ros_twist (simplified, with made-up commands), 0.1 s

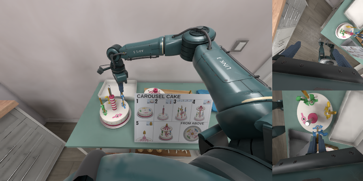R 517 -102 211, -1 -1 -100, 100 6 -1, 7. L 458 316 538, 0 0 -100, 0 -100 0, 110. Base. Head -22 41. Camera 107 -31 556, 70 -28 -66, -37 -93 0

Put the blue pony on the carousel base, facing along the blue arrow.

right_twist: {linear: {x: 0.000, y: 0.000, z: -0.080}, angular: {x: 0.00, y: 0.00, z: 0.00}}
right_gripper: {position: 0.006}
left_twist: {linear: {x: 0.000, y: 0.000, z: 0.000}, angular: {x: 0.00, y: 0.00, z: 0.00}}
left_gripper: {position: 0.110}
cmd_vel: {linear: {x: 0.000, y: 0.000}, angular: {z: 0.00}}
head: {pan: 0.00, tilt: 0.00}
